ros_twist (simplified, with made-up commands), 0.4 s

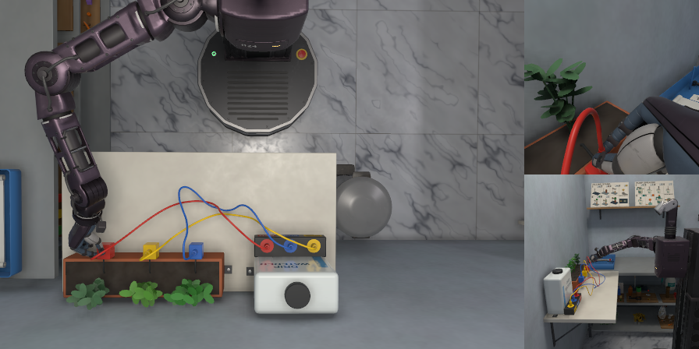R 618 -416 126, 63 33 -71, 47 -88 1, 0, tips 16 30 105, 14 46 106, 5 37 56, -8 35 50, -18 34 46. Base. Camera 397 -21 1207, 2 2 -100, 0 100 2

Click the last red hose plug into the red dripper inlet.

twist: {linear: {x: 0.000, y: 0.000, z: 0.034}, angular: {x: 0.00, y: 0.00, z: 0.00}}
gripper: {position: 0.000}
thumb: {thumb_x: 0.003, thumb_y: 0.008, thumb_z: -0.002}
index: {index_x: 0.002, index_y: -0.008, index_z: -0.004}
middle: {middle_x: 0.000, middle_y: 0.000, middle_z: 0.004}
ring: {ring_x: 0.000, ring_y: 0.000, ring_z: 0.000}
little: {little_x: 0.000, little_y: 0.000, little_z: 0.000}
cmd_vel: {linear: {x: 0.000, y: 0.000}, angular: {z: 0.000}}
